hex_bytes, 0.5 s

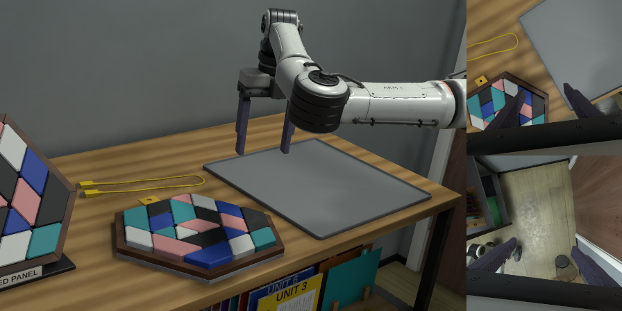R 968 466 1800, 0 100 0, 93 0 38, 128. L 124 547 1330, 0 100 0, 95 0 32, 90. Base. Camera 692, 4 39 92, 99 -11 0

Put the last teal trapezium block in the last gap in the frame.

80080080080080080000090CC6A80580E7FD76F4CF800800800
